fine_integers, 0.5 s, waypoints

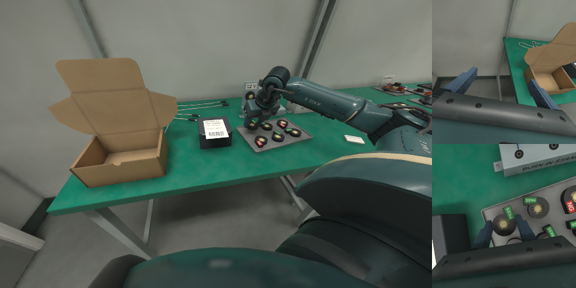R 461 -434 49, 38 -12 -92, -30 -95 0, 50. L 545 341 233, 72 -48 -50, -56 -83 -1, 110. Base. Head -31 40. Camera 102 -43 370, 66 -39 -65, -51 -86 0
46141,-43365,4910,29830,-4608,6118,4952,54463,34115,23270,23920,-7383,13791,11000,0,0,0,-5355,7046

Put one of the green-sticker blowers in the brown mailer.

45126,-24469,12278,30858,1485,6393,4572,54462,34129,23265,23917,-7382,13791,11000,-25,-11,-1,-5342,7042
